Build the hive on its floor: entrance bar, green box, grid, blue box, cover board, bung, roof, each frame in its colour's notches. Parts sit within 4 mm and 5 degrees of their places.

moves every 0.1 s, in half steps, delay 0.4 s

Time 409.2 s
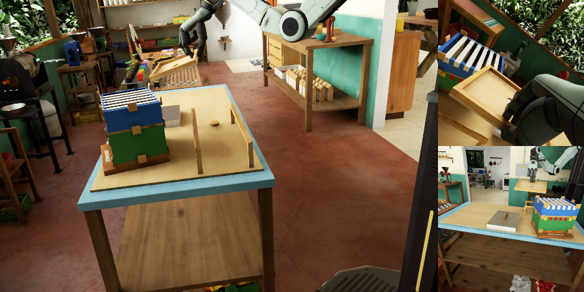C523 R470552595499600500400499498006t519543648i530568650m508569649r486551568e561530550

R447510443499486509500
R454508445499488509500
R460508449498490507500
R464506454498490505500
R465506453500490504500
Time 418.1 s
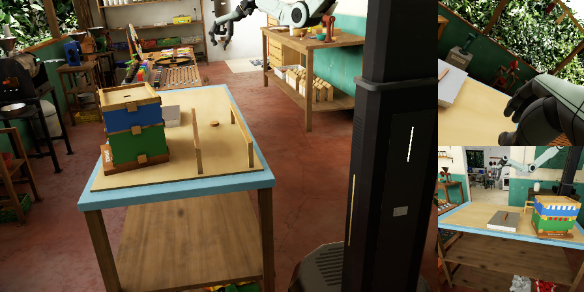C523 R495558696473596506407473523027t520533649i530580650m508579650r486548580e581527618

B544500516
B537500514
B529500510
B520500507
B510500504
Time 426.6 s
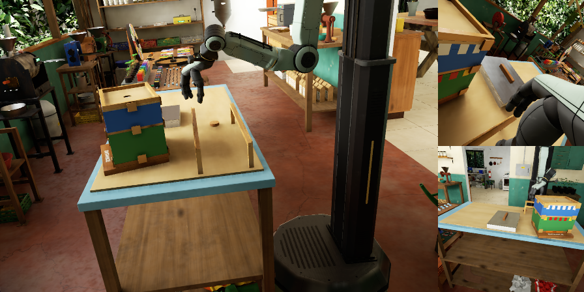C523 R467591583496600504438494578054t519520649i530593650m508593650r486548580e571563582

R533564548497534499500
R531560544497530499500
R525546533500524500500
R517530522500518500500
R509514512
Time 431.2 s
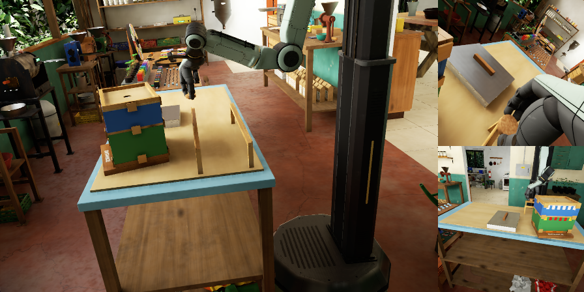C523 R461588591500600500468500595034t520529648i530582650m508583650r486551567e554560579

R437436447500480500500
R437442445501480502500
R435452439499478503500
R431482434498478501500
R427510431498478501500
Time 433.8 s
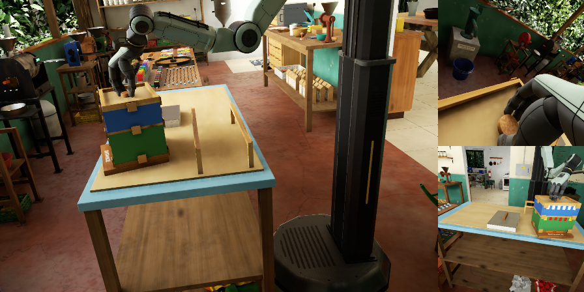C523 R413571548500600500424499565034t520529648i530582650m508583650r486551567e517537560

Rt500498500i500502500m500502500
Rt500494500i500506500m500506500r500500501
R500508500t500493500i500508500m500507500r500498506
Rt499492501i500508500m500507500r500499506
Rt499492501r500499506
R502502499r500499506
R502490499t499493501i500499500m500499500r500499506
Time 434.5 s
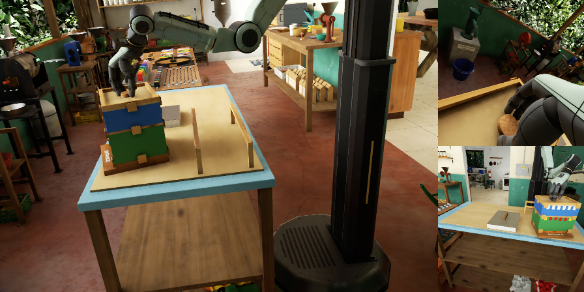C523 R413572548499600500424500565041t520527648i531586650m508587650r486551568e517537560

R502480499t500503500i500497500m500497500
R501474502500500500500t500511500i500493500m500493500r500500502
R501480502t501513500i500491500m500491500
R501490502t500511500i500490500m500489500
Rt500510500i500489500m500489500
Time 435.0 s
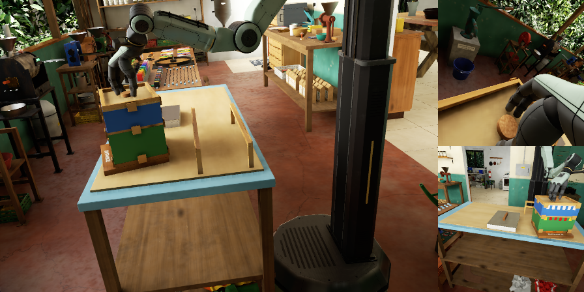C523 R413571548500600500424500565054t519519649i531592650m508592650r486549577e517537560

Rt500500499i500499500m500499500
Rt500505498i500498499m500498499r500500499
Rt500501500i500498500m500498500r500500501
Rt500505501i500493501m500494501
Rt500506501i500491501m500496501r500500501
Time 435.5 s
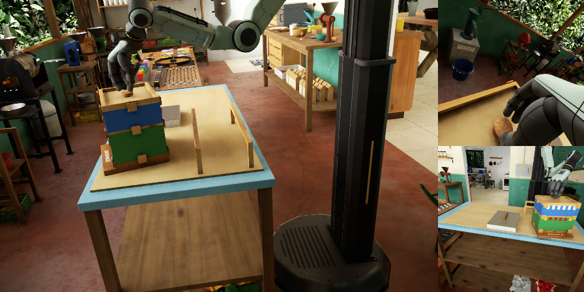C523 R413567548500600500424500565023t519535649i531578650m508577650r486549579e516536560

Rt500504500i500496500m500495500
Ri500498500m500498500
Rt500503499i500497499m500497499r500500499
Rt499500500i500498500m500498500
Rt500499500m500499500
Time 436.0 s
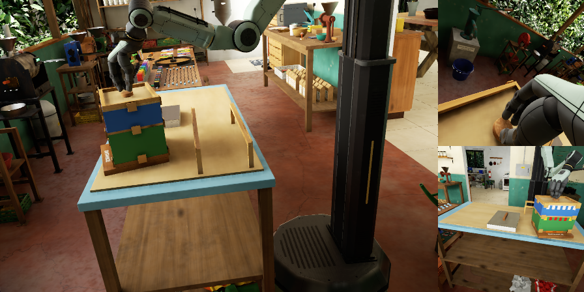C523 R413567548500600500424500565013t520540649i531571650m508573650r486549580e516536560

Rt500503499i499498499m500498499r500500499
R500504500t500501500i499500500m500499500r500500501
R500510500t500502500i500499500m500498500r500499500
R500516500t501505499i500498499m500497499r500500498
R501516502t500499501i501501500m501500500r500500501
R501522502t500500501m500501500r500500501
R501528502m500502501
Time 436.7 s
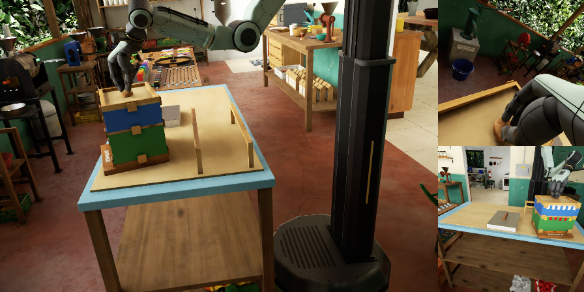C523 R413568548500600500424500565006t519543648i530568650m508569650r486549579e516536560

R501530502t500498501i500504502m500503502
R501530502m500504502
Ri501504502
R499530503i501505502
R499526503t500496501m501504502
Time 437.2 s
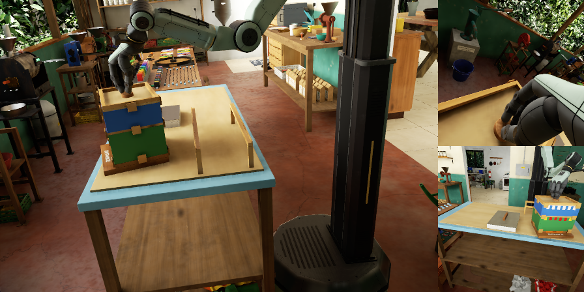C523 R413569548499600500424499565003t520544649i530567649m508567649r486548580e516536560

R499516503
R498508501i501506502
R498502501t500495501i501506501
R501492502t500493501i501509501m500506502
R501480502t500492500i501512500m500509501
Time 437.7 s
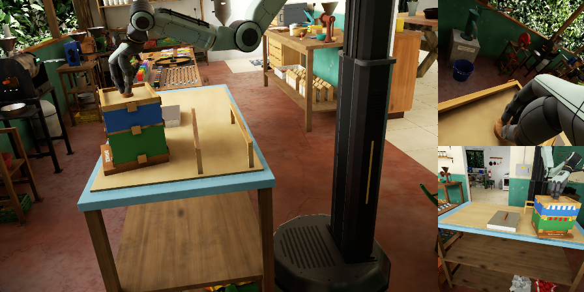C523 R413569548499600499424500565003t520545648i530567650m508569650r486548580e516536560

R500472500t500492499i500509499m500509499
R500474500t500492499i500507499m500508498
R502482499
hold
hold
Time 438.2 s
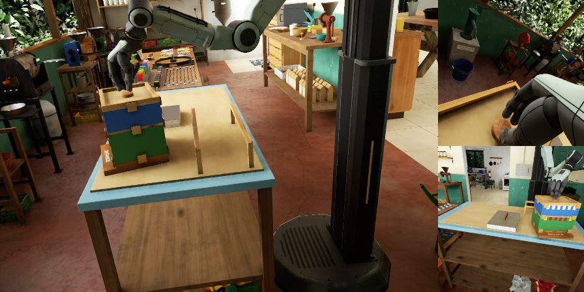C523 R413566548500600500424500565021t519537649i531578651m509576651r486548580e516536560

hold
hold
R498482511498502501500
R495468527496506501500
R492482559495516504500
R491504589492522507500
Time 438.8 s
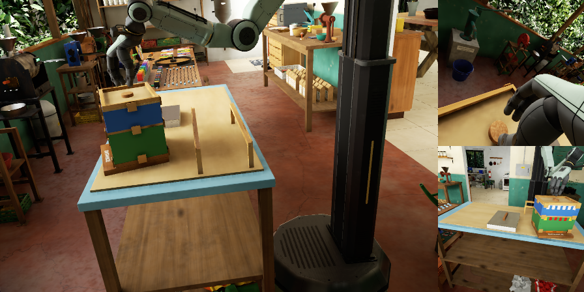C523 R413563548500600500424500565033t519530648i531583650m509583649r486548580e515535560

R492516603493524509500
R492516603493526509500
R493518601493526509500
R495518600493526511500
R496524598493526511500
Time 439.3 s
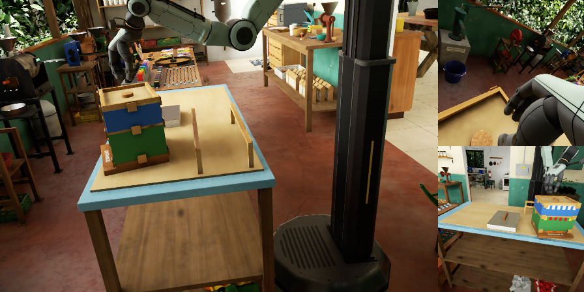C523 R412559560497600496431500573033t519530648i531583650m509583649r486548580e514536565

R496532593495524510500
R500550585497520510500
R501566577497520510500
R499572573497520510500
R501574572499518509500
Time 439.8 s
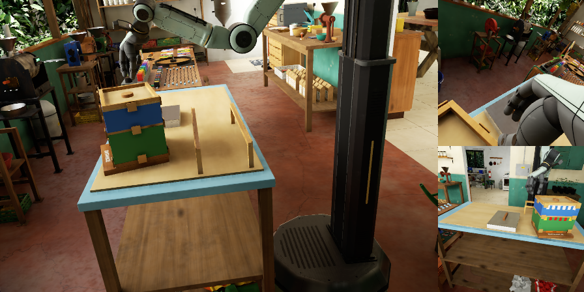C523 R409565587485599491451501587033t519530648i531583650m509583649r486548580e516540577

R501572572499518509500
R503572571499518509500
R503572571499518509500
R504572569499518509500
R504568567500518511500
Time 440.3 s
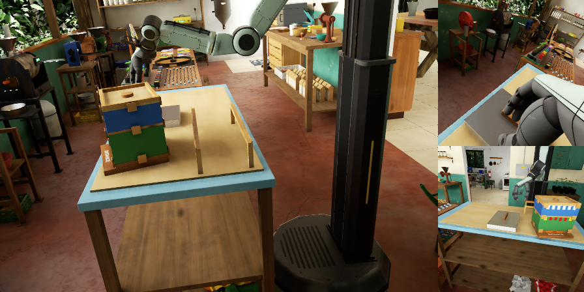C523 R408582609476597491468501595033t519530648i531583650m509583649r486548580e521544585

R503564561499516509500
R504548545500512506500
R503532531501508504500
R501516515501504504500
R500504504501502502500
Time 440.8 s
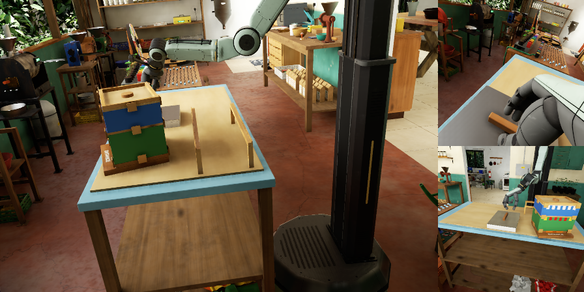C523 R409601629467594494485501599033t519530648i531583650m509583649r486548580e522544592

hold
R499498498
hold
R499502498500500496500
R497506499502500489500
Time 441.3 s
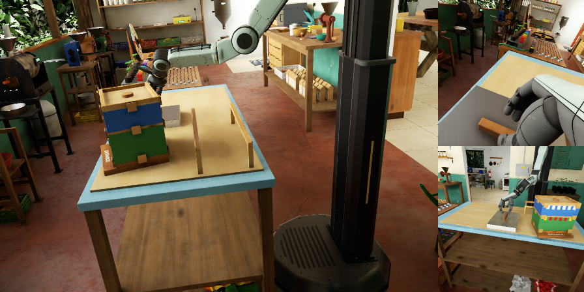C523 R409609637463593496491501600033t519530648i531583650m509583649r486548580e521543594

R496508500503500484500
R497510499501500485500
R497518499501500487500
R500526500501498491500
R500528500500500496500
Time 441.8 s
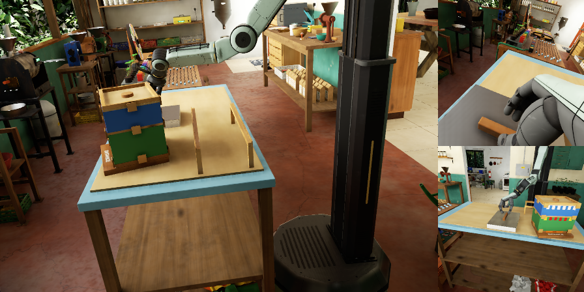C523 R409610636466594497492500600033t519530648i531583650m509583649r486548580e519541594

R500526500
R500514500
hold
R500500500
Rt500502500i499499500m500499500
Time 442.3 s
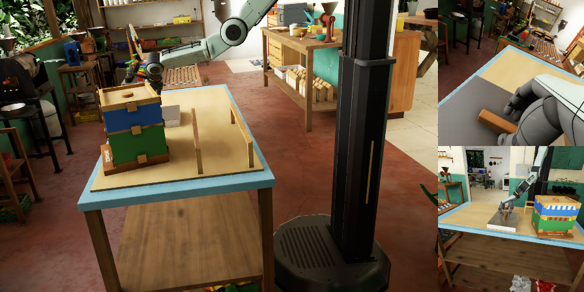C523 R409616636476597498491500600033t519530648i531583650m509583649r486548580e511534595

R500500500t500505500i499495500m500496500
hold
Rt500504500i500495500m500496500
Rt500504500i500495500m500496500
Ri500495500m500496500
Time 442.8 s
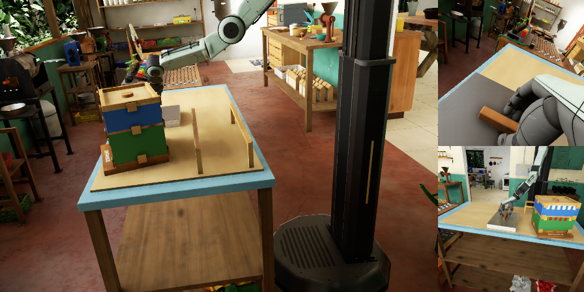C523 R409617636476597498492500600033t519530648i531583650m509583649r486548580e509533595

Rt500503500i500495500m500496500
Rt500503500i500495500m500496500
Rt500504500i501500500m500496500
Rt500499500i500501500m500495500
Rt501508497i499495498m499497498r500500499
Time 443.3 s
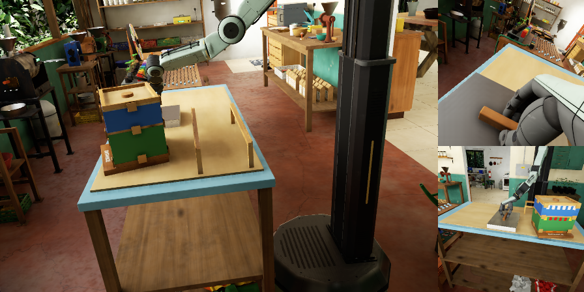C523 R409617636476597498492500600019t520537648i530575650m509576649r486548580e509533595

Rt502518494i498489497m499493496r500500496
Rt502525491i498486496m499490495
Rr500500496
Rm499489496r500500497
Rr500500497
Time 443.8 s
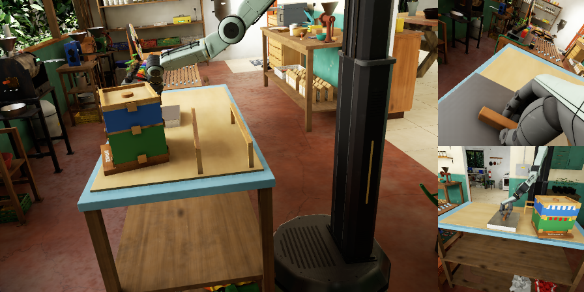C523 R409617637476597498492500600014t520539648i531572650m508573650r486548579e509533595

Ri498487495r500501497
R500496500r500501497
R500478500
R497454499500498500500m500490495r500501497
R490428491500494500500
